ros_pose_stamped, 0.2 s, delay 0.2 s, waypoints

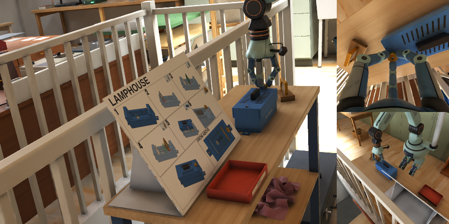R 470 8 96, -1 0 -100, 80 60 -1, 19, tips 0 -18 146, 15 8 146, -15 9 146. Base. Camera 12 1350 521, 50 -80 -33, -87 -48 -13
pose: {position: {x: 0.4698, y: 0.0076, z: 0.0957}, orientation: {x: -0.446, y: -0.895, z: 0.000, w: 0.006}}
gripper: {position: 0.0193}
thumb: {thumb_x: 0.0000, thumb_y: -0.0178, thumb_z: 0.1460}
index: {index_x: 0.0154, index_y: 0.0082, index_z: 0.1463}
middle: {middle_x: -0.0153, middle_y: 0.0088, middle_z: 0.1457}
base: {forward: 0.0000, left: 0.0000, turn_left: 0.000}

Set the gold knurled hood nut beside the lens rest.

pose: {position: {x: 0.4698, y: 0.0077, z: 0.0967}, orientation: {x: 0.002, y: -1.000, z: -0.001, w: 0.003}}
gripper: {position: 0.0044}
thumb: {thumb_x: 0.0000, thumb_y: -0.0093, thumb_z: 0.1420}
index: {index_x: 0.0026, index_y: 0.0008, index_z: 0.1393}
middle: {middle_x: -0.0037, middle_y: 0.0028, middle_z: 0.1398}
base: {forward: 0.0006, left: 0.0004, turn_left: 0.000}
